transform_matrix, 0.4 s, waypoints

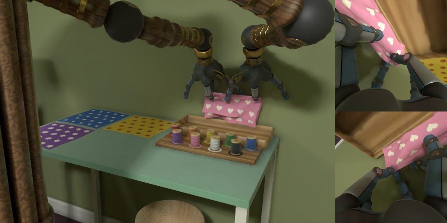R 876 -360 947, 50 0 -87, 85 19 49, 0, tips 0 0 176, 116 0 177, 0 19 177, -116 0 177. L 878 -171 935, 50 0 -87, -85 -19 -49, 0, tips 0 9 179, 129 0 171, 0 -10 180, -116 0 177. Base. Camera -404 -599 1232, 86 43 -27, 45 -89 0
right matrix: -0.162 0.852 0.497 0.876 0.982 0.187 0.001 -0.360 -0.092 0.489 -0.868 0.947; gripper: 0.000; thumb: 0.000 0.000 0.176; index: 0.116 0.000 0.177; middle: 0.000 0.019 0.177; ring: -0.116 0.000 0.177
left matrix: 0.161 -0.853 0.497 0.878 -0.982 -0.187 -0.003 -0.171 0.096 -0.488 -0.868 0.935; gripper: 0.000; thumb: 0.000 0.009 0.179; index: 0.129 0.000 0.171; middle: 0.000 -0.010 0.180; ring: -0.116 0.000 0.177
base: 0.000 0.000 0.000

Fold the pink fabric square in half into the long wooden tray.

right matrix: -0.162 0.852 0.497 0.875 0.982 0.187 0.000 -0.360 -0.093 0.489 -0.868 0.938; thumb: 0.000 0.010 0.169; middle: 0.000 0.001 0.167
left matrix: 0.161 -0.853 0.497 0.877 -0.982 -0.187 -0.003 -0.171 0.096 -0.488 -0.868 0.926; thumb: 0.000 -0.007 0.169; index: 0.130 0.000 0.170; middle: 0.000 0.014 0.164
